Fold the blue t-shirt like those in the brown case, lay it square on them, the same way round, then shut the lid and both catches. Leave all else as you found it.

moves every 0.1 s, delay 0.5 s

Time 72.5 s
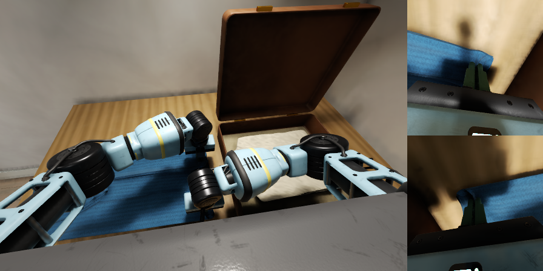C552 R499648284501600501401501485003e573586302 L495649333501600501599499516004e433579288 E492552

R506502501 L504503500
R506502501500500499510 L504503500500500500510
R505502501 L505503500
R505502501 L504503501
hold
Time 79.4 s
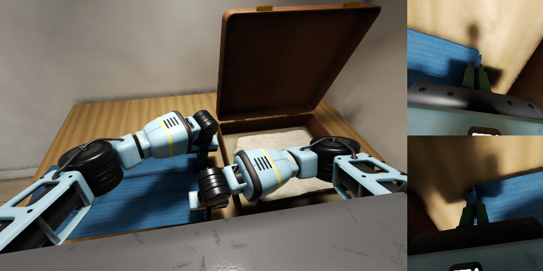C552 R500648284492600499402492485008e579587301 L495648333492600499598508516006e438578288 E492552

R485472498500500501500 L485472498499500502500
R483473497499500502500 L483474497499500502500e483485504
R481474497499500503500 L481474497499500502500
R480476497 L480475497500500503500
R480477497500500501500 L480476497
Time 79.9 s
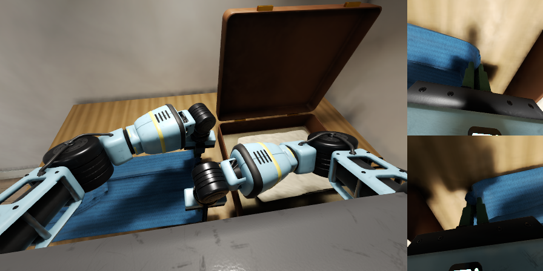C552 R496637283491600499402491485008e574582304 L490638332491600499598509516006e431574290 E492552

R479477497 L479477497
R479478497 L479478497499500499500
R479479497500500499500 L479479497
R478479497 L478479496500500499500
R477479496500500499500e471485502 L477479496500500499500
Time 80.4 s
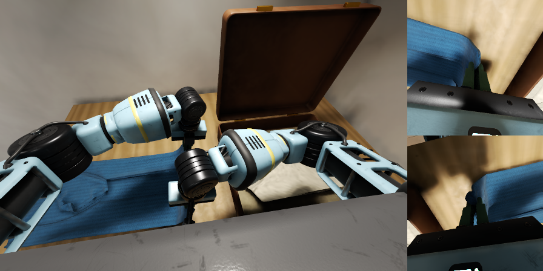C552 R486623281488599498402487485008e564578307 L481623331487599499598513516006e421566291 E492552

R477480496500501498500 L476480497500500499500e476486494
R476481497 L476481497500500499500e475479494
R476483497500500499500 L477483496500500498500e476482493
R478485496e476481498 L479485496e480489492
R483488497500500499500e482479500 L483489497
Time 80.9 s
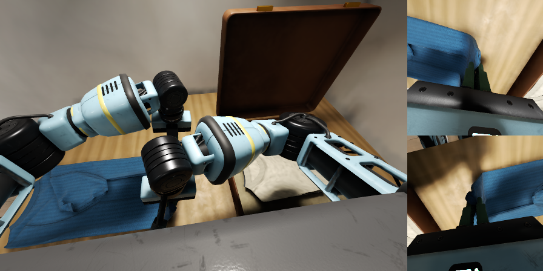C552 R474611280488599498402488484008e549572308 L469611329489599499598511516006e408561288 E492552

R488492499e488483500 L488492499
R494497499500500500500e494492500 L494497500
hold
hold
hold
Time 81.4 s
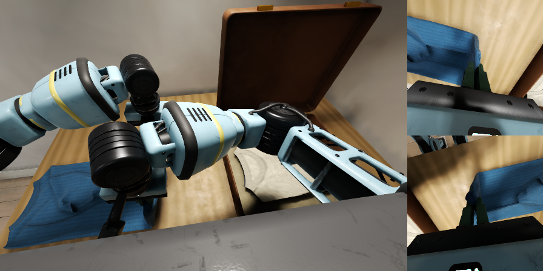C552 R462601278491600499402491485008e535562308 L457602327491600499598509516006e397554284 E492552

hold
hold
hold
hold
hold
B500503500
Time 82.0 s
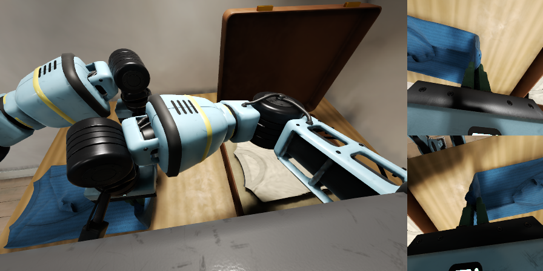C552 R459600277491600499402491485008e534560307 L454600327491600499598509516006e396553283 E492552

B500508500
B500514500
B500518500
L498500499 B500522500
R500500500 B500525500
B500528500
B500531501
B500533501
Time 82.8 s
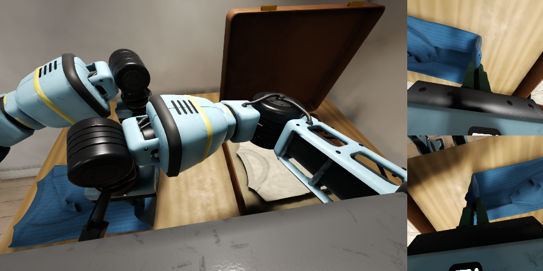C552 R459600277491600499402491485008e534560307 L454600326491600499598509516006e396553283 E492552

B500535500
B500537500
B500537500
B500537500
B500537500
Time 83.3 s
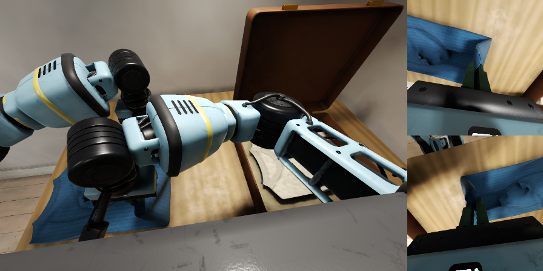C552 R459600277491600499402491485008e534560307 L454600326491600499598509516006e396553283 E492552

B500536500
B500534500
B500532501
B500529501
B500526500
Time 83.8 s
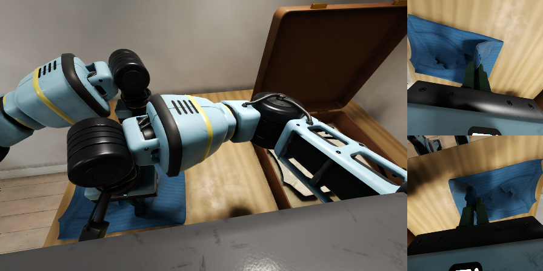C552 R460600277491600499402491485008e534560307 L454600326491600499598509516006e396553283 E492552

B500522500
B500519500
B500515500
B500510500
B500505500
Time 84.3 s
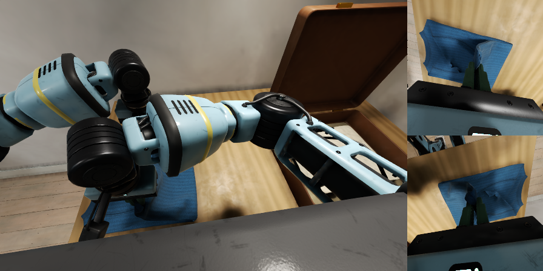C552 R460600277491600499402491485008e535560308 L454600326491600499598509516006e397553284 E492552

hold
hold
hold
hold
hold
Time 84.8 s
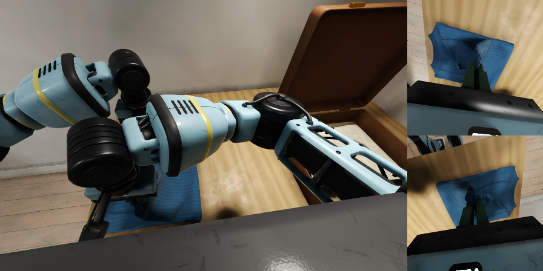C552 R460600277491600499402491485008e534560307 L454600326491600499598509516006e396553283 E492552

hold
hold
hold
hold
hold
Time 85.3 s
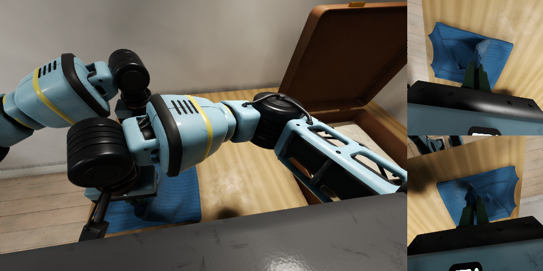C552 R459600277491600499402491485008e534560307 L454600326491600499598509516006e396553283 E492552

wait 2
R501500501 L501500501
R503500503500501500500 L504500503500501500500 B499501503
R506500506 L508500506 B496503507
R509500509500502500500 L512500509500502500500 B494504510
R511500510500503500500 L516499511500503500500 B493506513
R514500513500503500500 L520499514500503500500 B491507516
R516500516500504500500 L522500517501503500500 B490508519
R518500517500504500500 L524500517501504500500 B489509520
R519500517500504500500 L526499517500504500500 B489510521
R520500517500504500500 L527500517500504500500 B489510521
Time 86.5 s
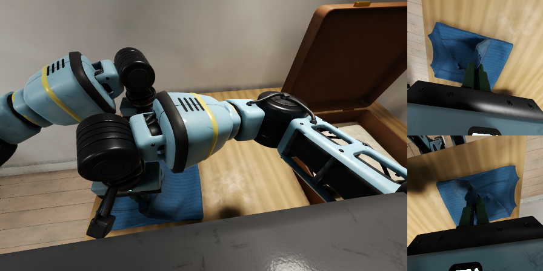C552 R463600281491600499401491487008e538561309 L458600330491600499599509513006e401553286 E492552

R519500516500504499500 L527500516501504500500 B489509521
R519500515500504499500 L525500515501504500500 B489509520
R518500513500504500500 L523500513500504500500 B490508518
R515500511500503500500 L520500511500503500500 B491507516
R512500509500502500500 L516500509500502500500 B493505513
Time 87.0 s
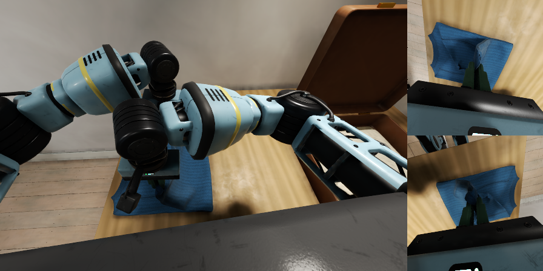C552 R472600289491600499401491494008e549561311 L471600339491600499599509507006e416552291 E492552

R509500507500502500500 L512500507501502500500 B495504509
R505500505 L508500504 B497503505
R502500502 L503500502
hold
hold
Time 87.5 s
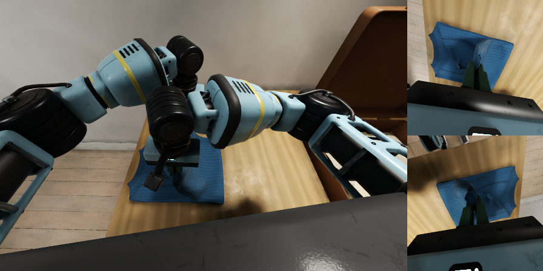C552 R481600297491600500400491501008e560562312 L484600346491600500600509500006e431551295 E492552

hold
hold
hold
R500500500 L500500500
hold
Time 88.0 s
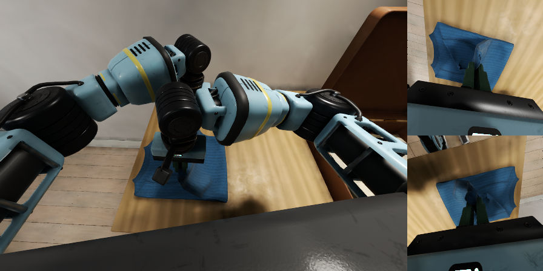C552 R483600298491600500400491502008e562562312 L486600347491600501600509498006e434550295 E492552

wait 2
R497503500 L497503500
R493506501500500499500 L493506501500500499500
R489510501500500498500 L488510502500500498500
R486512502500501498500 L485513502500500497500
R484515502500501498500 L483516502500500497500
R484517502500500497500 L483516503500501497500
R483517502500500497500 L483517502499501497500
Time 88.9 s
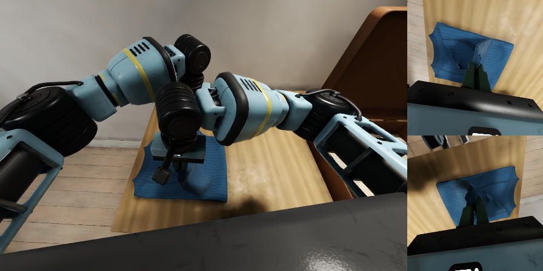C552 R482601298491600500400491502008e560562312 L485601347491600501600509498006e432551295 E492552

R483517502500500498500 L483517502499500497500
R483518501500500498500 L483518503
R484518502501500498500 L483518503500500498500
R484518502 L483518502
R484518502 L483519502
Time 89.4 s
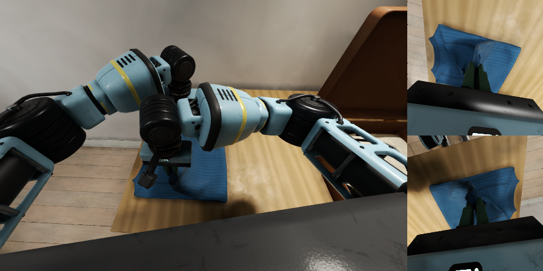C552 R474608299497600500400497503008e550565311 L477609349496600501600504498006e424557293 E492552

R483519502500500500500 L483519502
R484519502 L484519502
R485518501 L485518502
R486516501 L487517502
R489512502 L490513501
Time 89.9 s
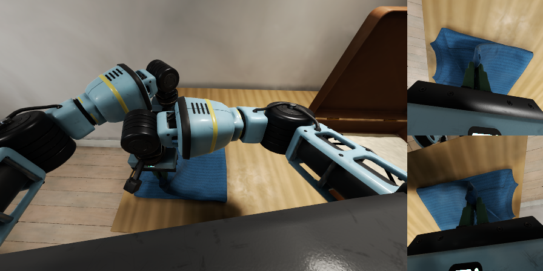C552 R465618300500600500400500503008e541569308 L468619350500600500600500498006e417562291 E492552

R493509501 L492509501
R497505500
hold
hold
L500500500
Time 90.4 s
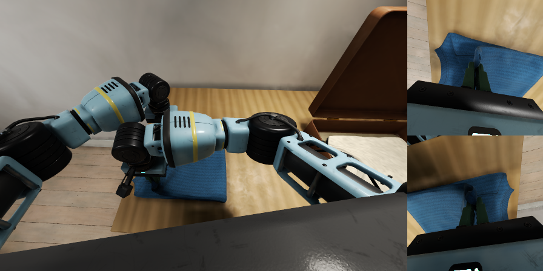C552 R457628301500600500400500503008e534572304 L460629351500600500600500498006e414566289 E492552

hold
R501500500500501500500 L503500501500501500500 B500500502
R504500501500502500500e503497503 L507500501 B501499506
R507500502499502500500 L511500502500502500500 B502499511
R509500502499503500500 L513500502500503500500 B502499514
R510500503500504500500 L516500502500504500500e512496504 B503499517
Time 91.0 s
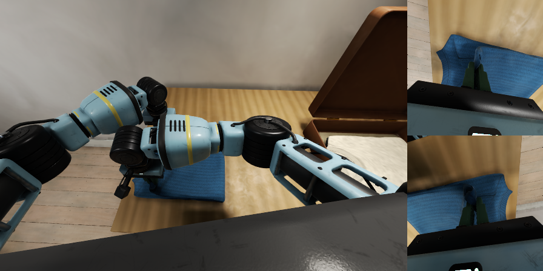C552 R456630301500600501400500503008e533573303 L458630351500600500600500498006e414567288 E492552

R511500502500504500500 L518500502500504500500e514496504 B503499519
R512499503500504500500 L520499502500504500500e516497503 B503499520
R513500503500504500500 L519500501500504500500 B503498520
R511500502500504500500 L518500501500504500500 B503498519
R510501501500503499500 L517501501500503500500 B502499518
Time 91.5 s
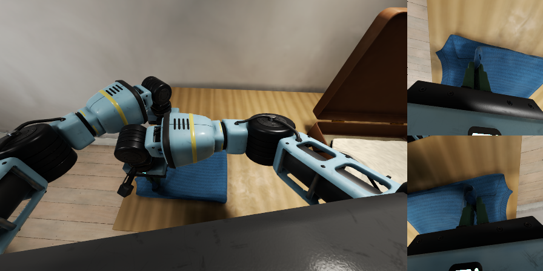C552 R459630302500600500400500507008e536572305 L463630351500600500600500494006e418566289 E492552

R508500501500503499500 L513499501501503500500 B502499515
R506500500 L509499500 B502499511
R504500500500501500500 L506500500500501500500 B501500506
hold
L500500500
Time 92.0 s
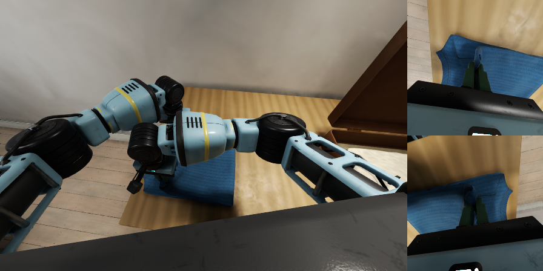C552 R465630304500600500401500514008e542573307 L473630352500600500599500486006e427566291 E492552

R500500500
hold
hold
hold
hold
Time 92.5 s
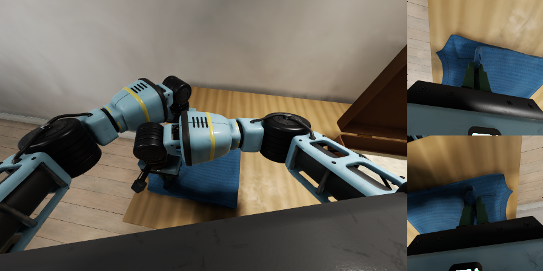C552 R468630304500600500401500517008e544573307 L477630352500600500599500484006e430566292 E492552

R499503500500500499500 L499503500500500499500
R497506501500500498500 L497507501500500498500
R495511501499500497500 L495511501499500497500
R494514501499500496500 L493513502499500496500
R493516502499500496500 L493516502499500495500
R492516502499500495500 L493517502499500495500
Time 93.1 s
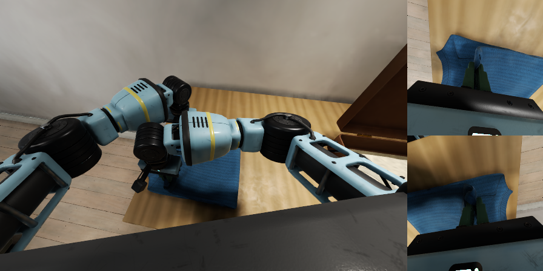C552 R468630304500600500401500517008e544574307 L477630352500600500599500484006e430566292 E492552

R493516501499500495500 L493516502499500495500
R494515501499500496500 L493515501500500495500
R495511501500500497500 L495511502500500496500
R496507501500500498500 L496508501
R499504501 L499504501500500499500
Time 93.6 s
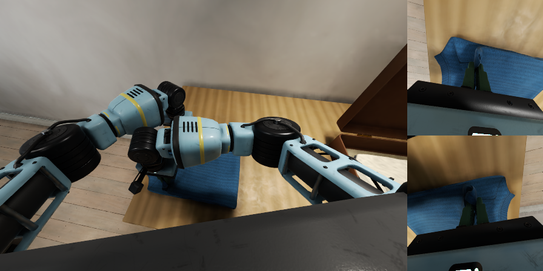C552 R465637305507600499402507517008e536576303 L474637353507600499598493484006e428570290 E492552

R500502500
L500500500
hold
hold
hold
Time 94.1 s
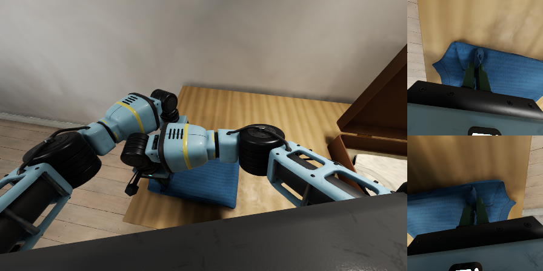C552 R462643305514599498402514517008e531577300 L472644354513599498598486484006e427573289 E492552

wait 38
R497500500500500501505 L497500501500500501507
R494500501500500501518 L494500501500500502519
R492500501501500502500 L493500502500500502500
R492500501501500502513 L493500502501500502515
R493499501500500502500 L493499502501500503500
R493499501500500503513 L493499502500500503513
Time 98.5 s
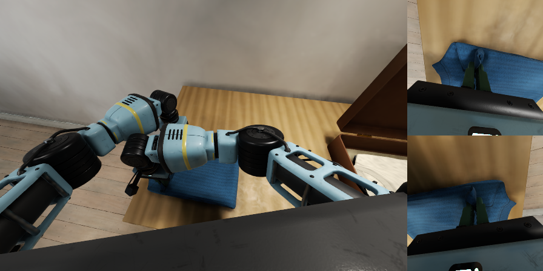C552 R462643305513599498402513517013e530577300 L471644354513599498598487484009e427573289 E492552

R493500501 L494500501500500502500
R493500501501500502513 L494500501500500502513
R492499501501500503500 L492500501500500502500
R493499501500500503512 L493499502501500502513
R493500501500500502500 L493500502501500503500
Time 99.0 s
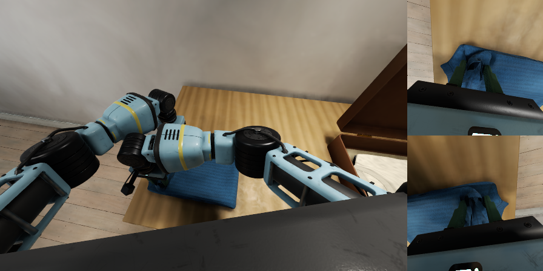C552 R458643306509600498402509517051e529577299 L467643355509600498598491484051e426572289 E492552

R493500501500500502500 L494500501
L496500500500500501500
hold
R500500500
hold
